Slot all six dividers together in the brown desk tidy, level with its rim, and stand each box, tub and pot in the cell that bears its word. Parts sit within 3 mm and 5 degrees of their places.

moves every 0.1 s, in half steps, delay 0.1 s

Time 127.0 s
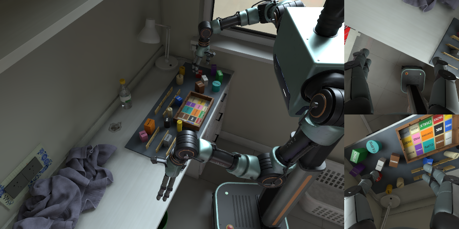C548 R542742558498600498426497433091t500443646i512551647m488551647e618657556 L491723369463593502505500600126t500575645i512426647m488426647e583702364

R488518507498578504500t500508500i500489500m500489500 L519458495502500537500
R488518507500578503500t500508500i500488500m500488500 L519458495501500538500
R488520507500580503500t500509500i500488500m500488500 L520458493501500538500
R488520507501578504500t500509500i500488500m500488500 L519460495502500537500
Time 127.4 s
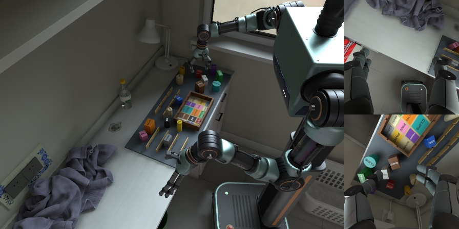C548 R538747560495600499402495483068t500452646i512538647m488538647e618665552 L494714369439579503505500600126t500575645i512426647m488426647e598705362

R486520509501578504500t500509500i500488500m500488500 L519460495504500539500
R485520507503578503500t500511500i500493500m500493500 L519460495504500539500
R485518507503578503500t500512500i500494500m500494500 L519460495501500538500
R487520506503578503500t500512500i500496500m500496500 L517460496501500538500
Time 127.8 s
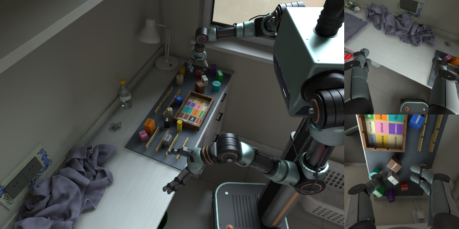C548 R535751562493600503408493539045t500464646i512526647m488526647e615672547 L498705368420559505505500600126t500575645i512426647m488426647e614705359

R490524506501568502500t500505500i500499500m500499500 L517460496502500540500
R491532505501544502500t500508498i500492498m500492498 L517460496504500539500
R494528502501522502500t500503500i500499500m500499500 L516460494502500537500
R497516500501508502500t500508498i500495499m500495499 L516460494502500537500
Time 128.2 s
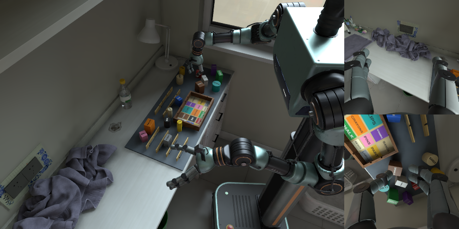C548 R533758564494600506432491573030t500474645i512521646m488521646e611679542 L501696368407535505505500600126t500575645i512426647m488426647e629702357

Rt500515495i500490497m500490497 L515468496502500530500
Rt500501500i500502500m500502500
L503494497500500506500
Rt500493503i500507502m500507502
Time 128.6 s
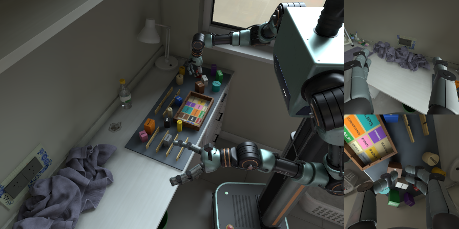C548 R532759564494600507433491574018t500482643i512517645m488517645e610681540 L503691367402519505505500600126t500575645i512426647m488426647e636699356

hold
hold
R503496497
R505494496 L506498495
R505494496
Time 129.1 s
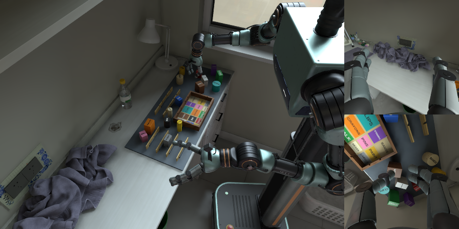C548 R532759564494600507433491574028t500477645i512522647m488522647e610681540 L502691367402519505505500600126t500575645i512426647m488426647e636699355

hold
hold
hold
B500499503
B499494513
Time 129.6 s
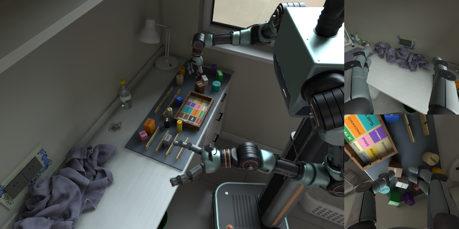C548 R532758564494600507433491574028t500477645i512522647m488522647e611680541 L503691367402519505505500600126t500575645i512426647m488426647e637699354

B498486528
B496478545
B496472558
L504496507500500500500 B496469565
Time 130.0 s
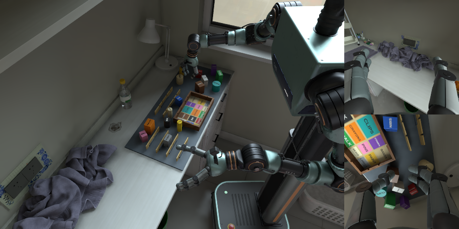C548 R523758561493600507428490568028t500477645i512522647m488522647e603680544 L508691362402519498498500600126t500575645i512426647m488426647e643699361

B496467570
B496467569
B496471562
B497476552
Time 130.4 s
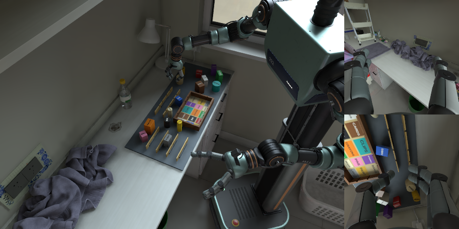C548 R500759553492600505416491553028t500477645i512522647m488522647e581681551 L524690355404519479478500598126t500575645i512426647m488426647e657699378

B497482539
B499490521
hold
hold
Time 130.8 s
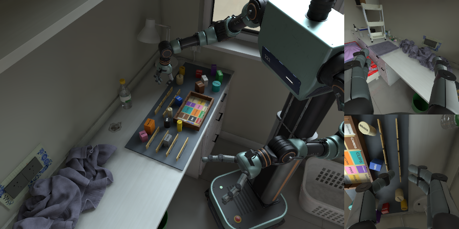C548 R486759544492600504410491543028t500477645i512522647m488522647e568681553 L534690351407519467467500594126t500575645i512426647m488426647e663698390

hold
hold
hold
hold
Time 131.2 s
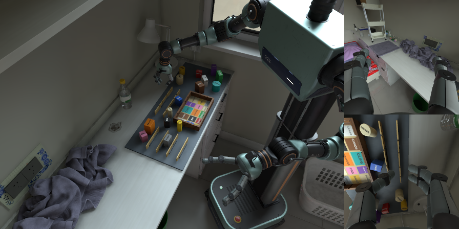C548 R487758544492600504410491543028t500477645i512522647m488522647e568681552 L534691350407519468467500594126t500575645i512426647m488426647e663699390

R503504500 L503502500
R503516497e500518500 L503518497e502518499
R503530497e500536500 L503536497e500536500
R503542497e500546500 L503546497e500546503
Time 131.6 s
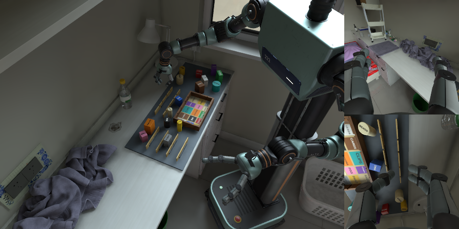C548 R486760544492600504410491543028t500477645i512522647m488522647e568682552 L534692351407519467467500594126t500575645i512426647m488426647e663699390

R502542499e499544498 L502542499e500542500
R502538499e500540500 L503538500e500542500
R503522500e501528504 L503524500e499532498
L504508499
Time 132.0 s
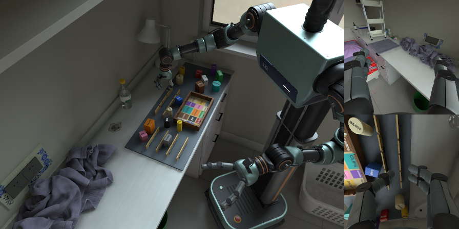C548 R486770544492600504410491543028t500477645i512522647m488522647e568691552 L534702351407519468467500594126t500575645i512426647m488426647e663709390

hold
hold
hold
hold
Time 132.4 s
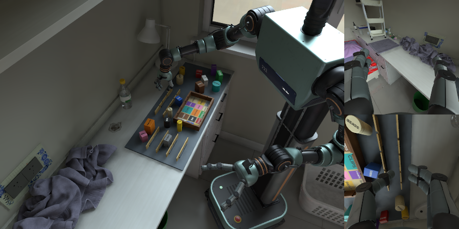C548 R487771544492600504410491543028t500477645i512522647m488522647e568693553 L534703351407519468467500594126t500575645i512426647m488426647e663711390

R502518499
R503536500
R503546500
R503548500500502500500
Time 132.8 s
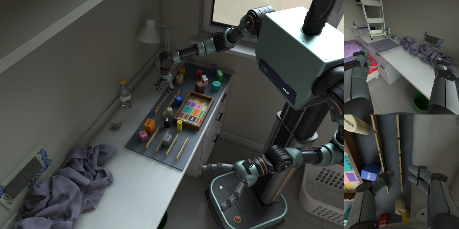C548 R487776544492600504410491543028t500477645i512522647m488522647e568695550 L534703351407519468467500594126t500575645i512426647m488426647e663711390

R502542499
R503534500
R503518500
hold
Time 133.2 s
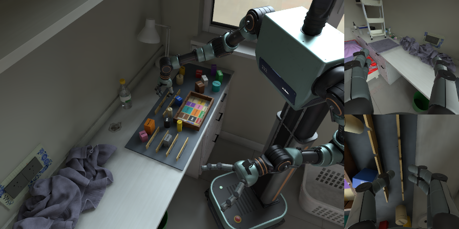C548 R487785544492600504410491544028t500477645i512522647m488522647e566699545 L534703351407519468467500594126t500575645i512426647m488426647e663711390

R502498499
hold
R503500500t500504500i500496500m500496500
R503514500t500505500i500495500m500495500
R502530499t500505500i500495500m500495500
R499536498t500505500i500495500m500495500
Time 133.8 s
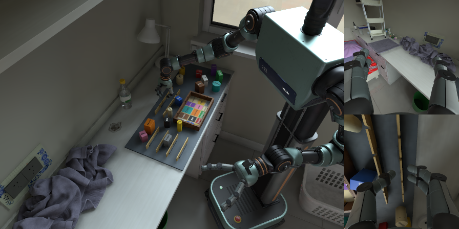C548 R487787545492600504410491544022t500480645i512519647m488519647e566700543 L534703351407519468467500594126t500575645i512426647m488426647e663711390

R502532499t500505500i500495500m500495500
R502518499t500505500i500495500m500495500
Rt500505500i500495500m500495500
Rt500505500i500495500m500495500
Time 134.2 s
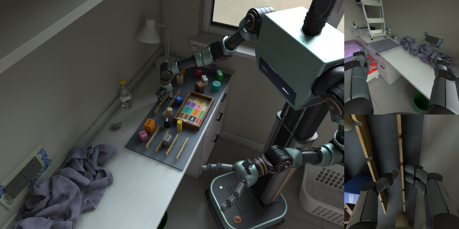C548 R487793544492600504410491544011t500486645i512514647m488514647e563702539 L534703351407519468467500594126t500575645i512426647m488426647e663711390

Rt500505500i500495500m500495500
Rt500505500i500495500m500495500
R503494500t500501500i500494500m500497500
R503480500t500511494i500491495m500491495
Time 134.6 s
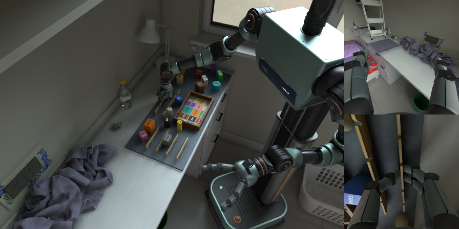C548 R487793544492600504410491544002t500490646i512509647m488509647e563702539 L534703351407519468467500594126t500575645i512426647m488426647e663711390

R503462500t500523486i500482490m500482490
R503438500t500531478i500476485m500476486
R503420500500498500500t500530480
R506420498500490500500
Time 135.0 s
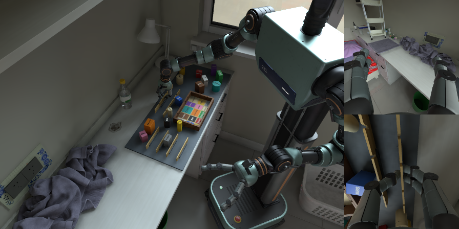C548 R487786545492600504410491544000t500492644i512507646m488507646e566700543 L534703351407519468467500594126t500575645i512426647m488426647e663711390

R510436494500478500500m500476487
R522458489500456500500
R532478486500434500500
R537490485500424500500
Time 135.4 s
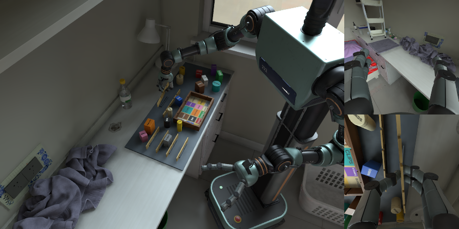C548 R489773543491600503404491527000t500493644i512507646m488507646e570693553 L534703351407519468467500594126t500575645i512426647m488426647e663711390

R538494484500420500500
R540498482499420498500
R537498482499422498500
R537498482500420500500
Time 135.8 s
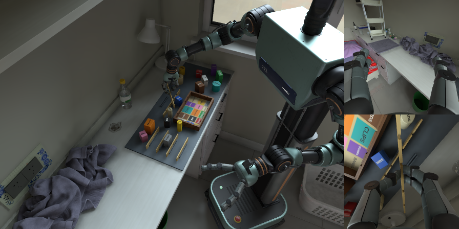C548 R496772540491600498405491472000t500493644i512507646m488507646e575688559 L534703351407519468467500594126t500575645i512426647m488426647e663711390

R537498482500422500500
R539498481500420500500
R538498484500422500500
R538498484500420500500
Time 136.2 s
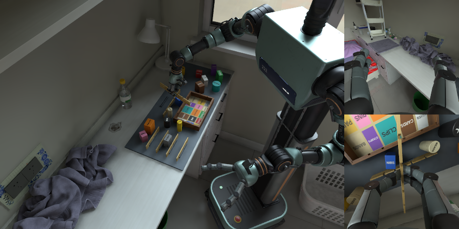C548 R504772536494600493435491424000t500493644i512507646m488507646e578685562 L534703351407519468467500594126t500575645i512426647m488426647e663711390

R537498482500422500500
R539498481499420498500
R537498482499422498500
R536496480500420500500
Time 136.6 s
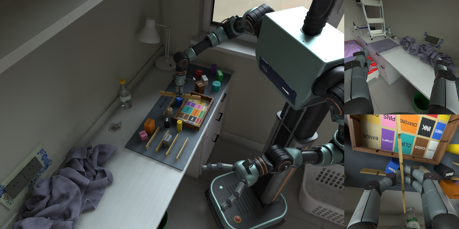C548 R512772533499600491487491401000t500493644i512507646m488507646e581683565 L534703351407519467467500594126t500575645i512426647m488426647e663711390

R539498481500420500500
R539498481500420500500
R539498481500420500500
R539498481500422500500
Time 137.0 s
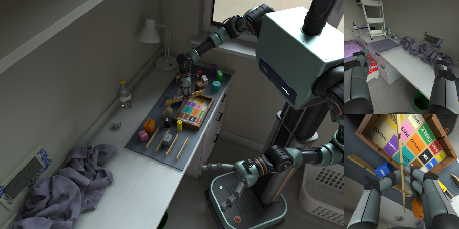C548 R519772529504600492544491410000t500493644i512507646m488507646e583683565 L534703351407519467467500594126t500575645i512426647m488426647e663711390

R539502481500422500500
R534512482500434500500
R530526486500452500500t500528482i500476486
R518538490500472500500
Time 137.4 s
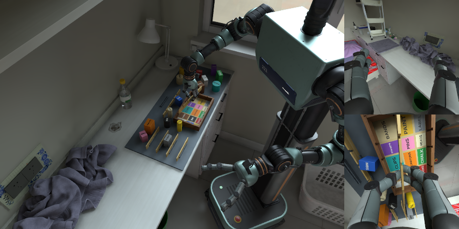C548 R527773525508600495583491445000t500493644i512507646m488507646e587686563 L534703351407519467467500594126t500575645i512426647m488426647e663711390

R507540496
R502526499
hold
R500500500
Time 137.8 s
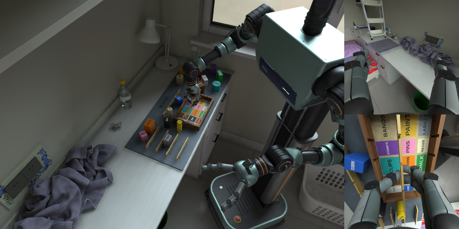C548 R529781524508600496589491456000t500493644i512507646m488507646e591693557 L534703351407519467467500594126t500575645i512426647m488426647e663711390

hold
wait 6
R502500499
hold
hold
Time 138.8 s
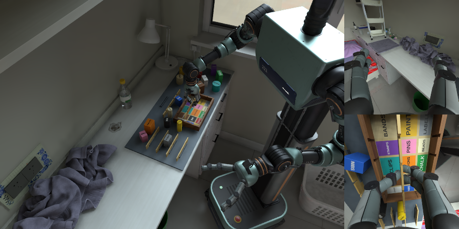C548 R529781524508600496589491456000t500493644i512507646m488507646e591693557 L534703351407519468467500594126t500575645i512426647m488426647e663711390

hold
R502500499
R503502497502500499500
R503504497502500496500
R505504496
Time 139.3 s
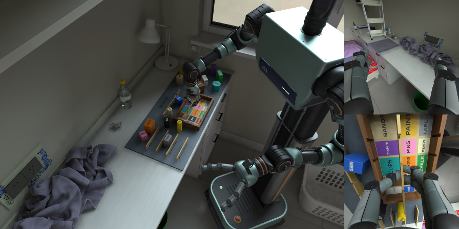C548 R529782524509600497589490456000t500493644i512507646m488507646e592694556 L534703351407519468467500594126t500575645i512426647m488426647e663711390

R503502497
hold
hold
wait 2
R502502499
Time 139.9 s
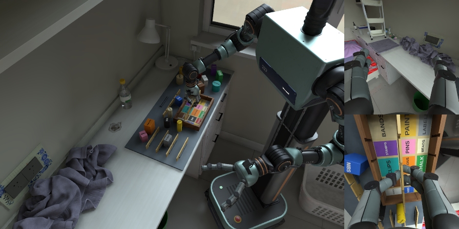C548 R530782524510599497589489456000t500493644i512507646m488507646e592695555 L534703351407519468467500594126t500575645i512426647m488426647e663711390

R503504500
R503506500
R503508500
R502512499
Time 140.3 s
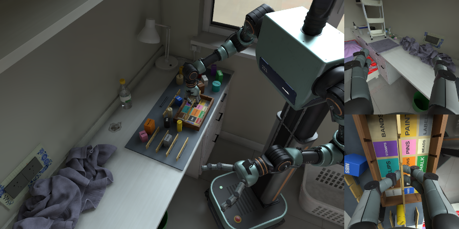C548 R530784524510599497589490456000t500493644i512507646m488507646e592696554 L534703351407519468467500594126t500575645i512426647m488426647e663711390

R502514499
R502510499
hold
hold
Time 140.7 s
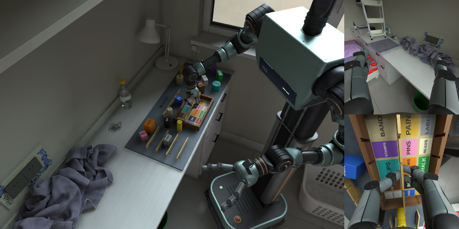C548 R530786524510599497589489456000t500493644i512507646m488507646e592698552 L534703351407519468467500594126t500575645i512426647m488426647e663711390

hold
R502510499
R502522499
R500528497
R502526499
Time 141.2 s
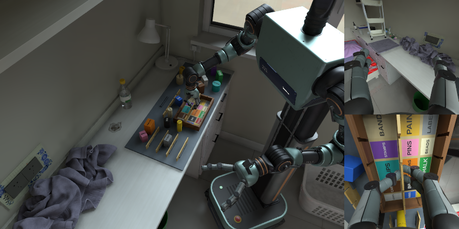C548 R530789524510599497589489456000t500493644i512507646m488507646e592699550 L535703351407519468467500594126t500575645i512426647m488426647e663711390

R502522499
R502518499
hold
hold
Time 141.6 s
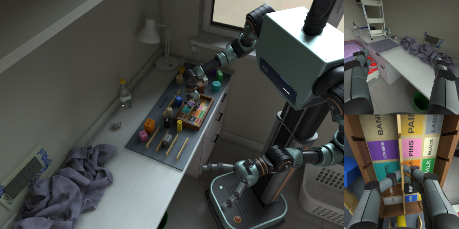C548 R530792524510599497589490456000t500493644i512507646m488507646e593701548 L535703350407519468467500594126t500575645i512426647m488426647e663711390

R500506500
R502500499
hold
hold
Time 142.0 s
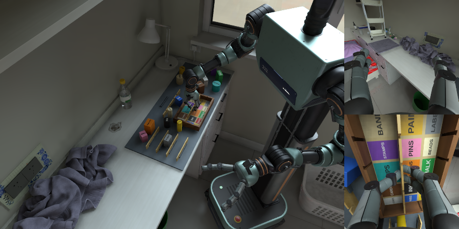C548 R530792524510599497589490456000t500493644i512507646m488507646e593701548 L535703351407519468467500594126t500575645i512426647m488426647e663711390

hold
R502500499t500521488i500481490m500481490
R500498500t500508496i500493497m500493497
Rt500499500i500501500m500501500
R500498500t500498500i500502500m500502500
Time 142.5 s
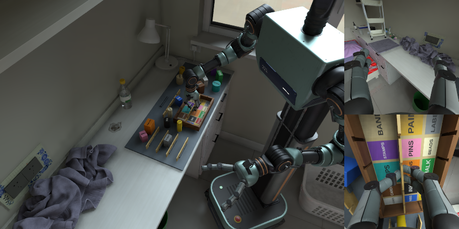C548 R530792524510599497589490456000t500492644i512507646m488508646e593701548 L535703351407519467467500594126t500575645i512426647m488426647e663711390

R502496499t500497500i500503500m500503500
R502494499t500496500i500504500m500504500
R502482499t500487500i500512500m500512500
R500470500500502500500t500489501
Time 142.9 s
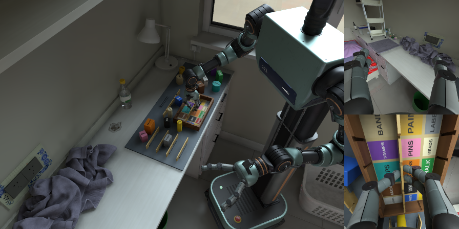C548 R530791523510599497589489456005t500489644i512511646m488511646e593701548 L534703351407519468467500594126t500575645i512426647m488426647e663711390

R498460501500510500500
R497456503500520500500
R488466505500542500500t500498500
R482478507500564500500
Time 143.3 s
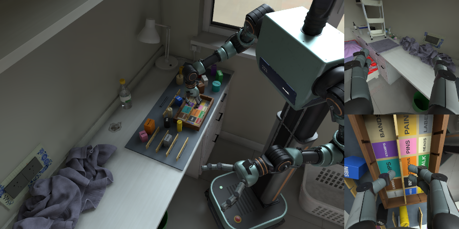C548 R529784524510599496586490449026t500478645i512521646m488521646e592696554 L534703351407519468467500594126t500575645i512426647m488426647e663711390

R478486508498576501500
R476488509500578500500
R475490508500576500500
R475490508501576502500
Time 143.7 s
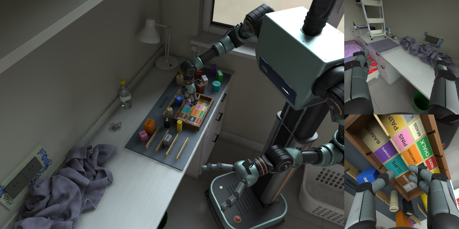C548 R524780526506599492550490414028t500477645i512522646m488522646e588692558 L534703351407519468467500594126t500575645i512426647m488426647e663711390

R475492508501578502500
R475494508501576502500
R475496508501576502500
R475496508500578500500
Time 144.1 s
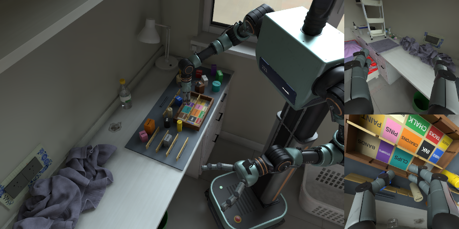C548 R519779527501600490498490400028t500477645i512522646m488522646e586690560 L534703351407519468467500594126t500575645i512426647m488426647e663711390

R474498509498578501500
R474498509501576502500
R475498508501576502500
R477498506500576500500
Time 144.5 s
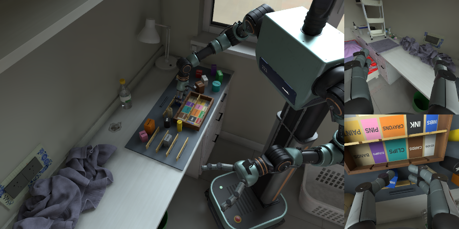C548 R513779529495600492445490417028t500477645i512522646m488522646e585690559 L534703351407519468467500594126t500575645i512426647m488426647e663711390

R477498506500576500500
R475498508500576500500
R474498506501576502500
R474498506503576500500
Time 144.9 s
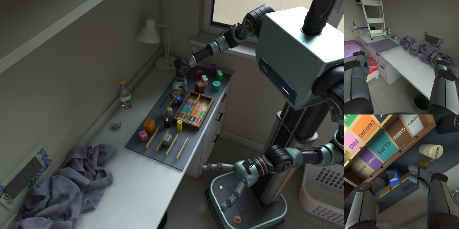C548 R507779531492600495409490459028t500477645i512522646m488522646e583693557 L534703351407519468467500594126t500575645i512426647m488426647e663711390

R475498508500578500500
R475498508500576500500
R475502508500576500500
R477508506500566500500
